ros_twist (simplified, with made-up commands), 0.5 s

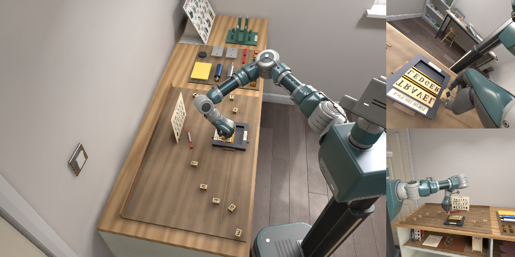R 371 -380 955, 1 0 -100, -94 35 -1, 13, tips 15 27 125, 15 66 125, 6 44 67, -10 41 59, -22 41 54. Base. Camera 623 488 2030, -8 -65 -75, -99 14 -2

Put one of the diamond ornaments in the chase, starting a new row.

twist: {linear: {x: -0.118, y: 0.002, z: -0.037}, angular: {x: 0.00, y: 0.00, z: 0.02}}
gripper: {position: 0.000}
thumb: {thumb_x: 0.000, thumb_y: 0.000, thumb_z: 0.000}
index: {index_x: 0.000, index_y: 0.000, index_z: 0.000}
middle: {middle_x: 0.000, middle_y: 0.000, middle_z: 0.000}
ring: {ring_x: 0.000, ring_y: 0.000, ring_z: 0.000}
little: {little_x: 0.000, little_y: 0.000, little_z: 0.000}
cmd_vel: {linear: {x: 0.000, y: 0.000}, angular: {z: 0.000}}
